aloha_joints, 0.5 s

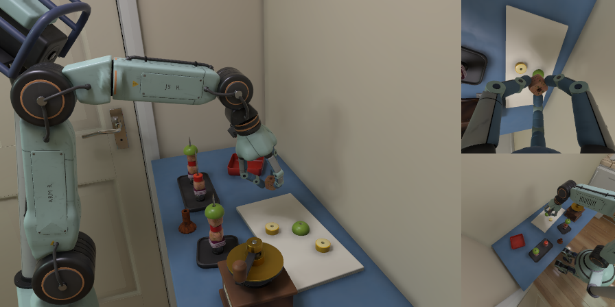R joints 15 -11 100 4 58 13, 444 -96 147, 33 -7 -94, 83 -46 32, 27, tips 0 -22 147, 18 10 146, -20 11 147. Torso joints 84. Base. Camera -15 -738 605, 43 79 -44, 86 -51 -5
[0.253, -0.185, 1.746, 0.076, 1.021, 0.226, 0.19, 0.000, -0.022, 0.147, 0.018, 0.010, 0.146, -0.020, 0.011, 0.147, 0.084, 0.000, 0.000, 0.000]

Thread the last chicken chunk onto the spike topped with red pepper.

[-0.083, -0.304, 1.749, -0.031, 1.156, 0.117, 0.09, 0.000, -0.016, 0.145, 0.013, 0.007, 0.143, -0.013, 0.007, 0.144, 0.084, 0.000, 0.000, 0.000]
